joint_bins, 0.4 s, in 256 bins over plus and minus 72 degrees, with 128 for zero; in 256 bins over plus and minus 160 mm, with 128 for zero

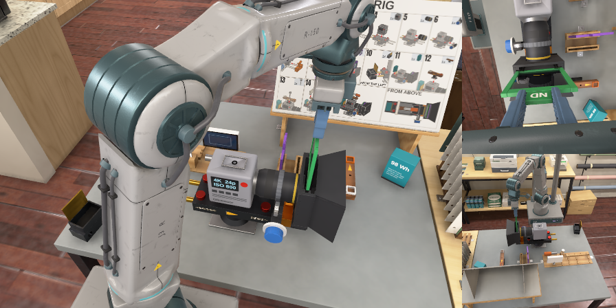R joints 52 7 20 92 -3 82 -121, 421 -240 364, 0 0 -100, 100 0 0, 35. Torso joints 580. Base. Camera -112 -196 795, 68 18 -71, 23 -97 -2

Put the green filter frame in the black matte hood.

128 128 128 131 128 125 128 0 128 128 128 128
